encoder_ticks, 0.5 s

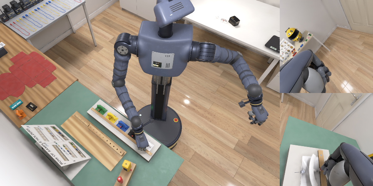R joints 6 14 -36 89 11 -47 5, 459 -51 88, 2 1 -100, 86 51 3, 0, tips 21 44 80, 18 43 123, 6 44 74, -10 40 66, -22 39 60. L joints -44 42 53 125 40 -75 35, 299 566 344, 1 0 -100, -75 -67 0, 0, tips 21 -44 80, 18 -47 124, 6 -44 74, -10 -40 66, -22 -38 60. Torso joints 941. Base. Camera 897 37 1444, -53 -12 -84, -17 98 -3
2113,2203,1641,3062,2178,1508,2103,0,21,44,80,18,43,123,6,44,74,-10,40,66,-22,39,60,1546,2524,2646,3468,2504,1196,2451,0,21,-44,80,18,-47,124,6,-44,74,-10,-40,66,-22,-38,60,941,0,0,2048

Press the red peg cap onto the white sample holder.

2111,2203,1639,3043,2178,1516,2100,0,21,45,80,17,48,125,6,44,74,-10,40,66,-23,39,60,1548,2528,2645,3470,2503,1192,2455,0,22,-44,80,17,-49,125,6,-43,74,-10,-40,67,-23,-39,60,939,0,0,2048
